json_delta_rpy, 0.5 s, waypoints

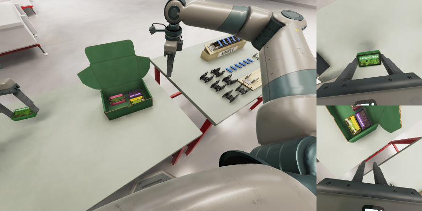R 593 -243 177, 0 0 -100, 85 -53 0, 30. L 631 495 87, -13 1 -99, 1 -100 -1, 87. Base. Camera 127 -23 547, 58 -20 -79, -32 -95 0

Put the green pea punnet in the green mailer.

{"right": {"position": {"x": -0.2, "y": 0.1, "z": 0.1}}, "left": {"position": {"x": -47.0, "y": -207.1, "z": 32.1}, "rotation": {"roll": -0.5, "pitch": 0.2, "yaw": 2.0}, "grip": 0.66}, "base": {"forward": -0.1, "left": -0.1, "turn_left": 0.0}}
